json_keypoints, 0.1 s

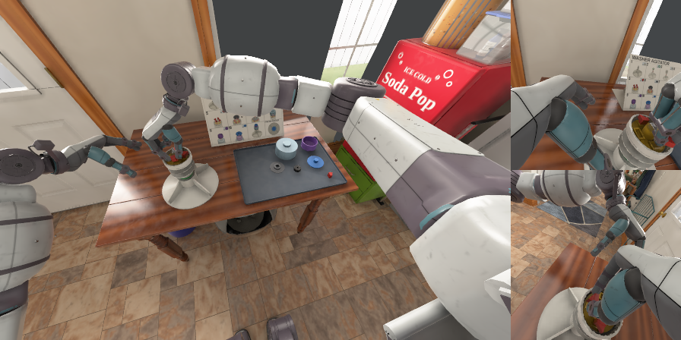R 678 130 974, -10 -4 -99, 10 99 -5, 4, tips 22 41 153, 24 76 155, 9 56 79. L 723 268 958, 0 -70 -71, -100 -1 0, 119, tips 21 14 152, 30 -130 154, 6 -130 154. Base. Head -17 51. Camera 203 -21 1403, 60 -19 -78, -30 -95 0
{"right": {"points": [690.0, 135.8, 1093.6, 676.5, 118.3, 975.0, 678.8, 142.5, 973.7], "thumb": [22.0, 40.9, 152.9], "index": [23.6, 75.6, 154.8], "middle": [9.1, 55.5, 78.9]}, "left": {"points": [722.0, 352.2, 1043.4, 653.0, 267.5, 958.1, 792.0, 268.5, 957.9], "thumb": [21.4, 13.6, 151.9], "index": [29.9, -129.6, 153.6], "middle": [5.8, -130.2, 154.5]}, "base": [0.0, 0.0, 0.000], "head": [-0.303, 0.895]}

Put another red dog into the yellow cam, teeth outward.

{"right": {"points": [690.9, 136.7, 1087.4, 678.6, 122.1, 968.5, 680.7, 142.0, 967.5], "thumb": [24.0, 54.0, 148.9], "index": [25.7, 61.9, 150.6], "middle": [9.1, 54.7, 79.5]}, "left": {"points": [722.1, 351.3, 1044.4, 653.1, 266.5, 959.0, 792.1, 267.5, 959.0], "thumb": [21.3, 13.5, 151.9], "middle": [5.8, -130.1, 154.5]}}
